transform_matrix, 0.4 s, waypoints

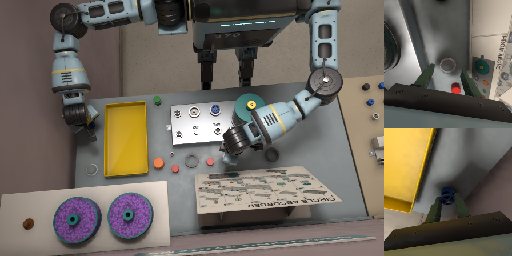R 324 -624 33, -20 -17 -96, 64 -76 0, 31. L 505 -66 46, 0 1 -100, 94 -34 0, 63. Base. Camera 736 -205 1133, -31 0 -95, 7 100 -2
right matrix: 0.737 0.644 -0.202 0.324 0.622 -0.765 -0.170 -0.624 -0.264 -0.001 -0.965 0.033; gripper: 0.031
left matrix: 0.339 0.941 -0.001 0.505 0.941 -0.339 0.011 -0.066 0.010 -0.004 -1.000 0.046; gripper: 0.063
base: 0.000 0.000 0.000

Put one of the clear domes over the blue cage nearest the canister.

right matrix: 0.738 0.644 -0.201 0.323 0.621 -0.765 -0.170 -0.623 -0.263 0.000 -0.965 0.041; gripper: 0.023
left matrix: 0.339 0.941 0.002 0.505 0.941 -0.339 0.010 -0.067 0.010 -0.002 -1.000 0.040; gripper: 0.060
